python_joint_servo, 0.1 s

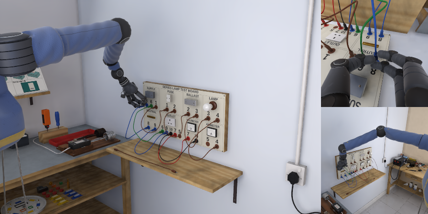R joints 100 16 -127 63 -67 -13 72, 1076 -296 1090, 39 -43 -81, 45 86 -24, 0, tips 0 -10 160, 15 15 161, -15 1 158. Torso joints 887. Base. Camera -832 -1059 1577, 92 31 -24, 32 -95 -1
arm.servo_j([1.739, 0.287, -2.212, 1.105, -1.173, -0.220, 1.262])
arm.gripper.move(0.000)
arm.move_thumb(0.000, -0.010, 0.160)
arm.move_index(0.015, 0.015, 0.161)
arm.move_middle(-0.015, 0.001, 0.158)
torso.move(0.887)
base.move(0.000, 0.000, 0.000)

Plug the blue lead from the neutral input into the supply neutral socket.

arm.move_thumb(0.000, -0.001, 0.154)
arm.move_index(0.015, 0.004, 0.155)
arm.move_middle(-0.015, -0.003, 0.156)
